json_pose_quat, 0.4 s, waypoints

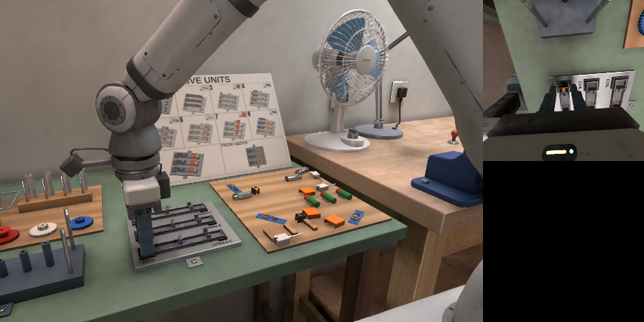R 382 417 874, 0 0 -100, 100 7 0, 29. Camera -95 420 1172, 89 -32 -33, -34 -94 0
{"arm": {"position": [0.382, 0.417, 0.874], "rotation": [0.002, -0.683, -0.730, 0.000], "gripper": 0.029}}

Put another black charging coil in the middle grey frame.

{"arm": {"position": [0.383, 0.389, 0.895], "rotation": [0.002, -0.634, -0.773, -0.001], "gripper": 0.023}}
